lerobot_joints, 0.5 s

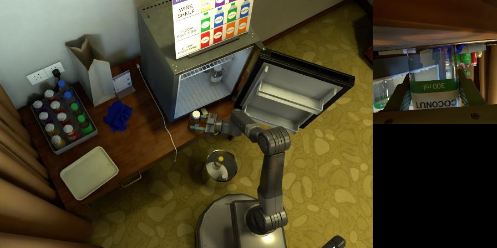R joints -14 44 87 100 59 -131, 565 327 813, 27 93 -24, -96 28 0, 56. Torso joints 270. Base. Camera -70 536 2343, 38 -10 -92, -6 -99 9
{"j1.pos": -13.6, "j2.pos": 44.5, "j3.pos": 87.1, "j4.pos": 99.6, "j5.pos": 58.8, "j6.pos": -130.7, "grip.pos": 51, "t1.pos": 269.8, "forward.pos": 0.0, "left.pos": 0.0, "turn_left.pos": 0.0}

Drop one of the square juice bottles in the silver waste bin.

{"j1.pos": -13.7, "j2.pos": 45.1, "j3.pos": 87.1, "j4.pos": 99.9, "j5.pos": 58.9, "j6.pos": -131.3, "grip.pos": 66, "t1.pos": 269.8, "forward.pos": -0.1, "left.pos": -0.1, "turn_left.pos": 0.0}
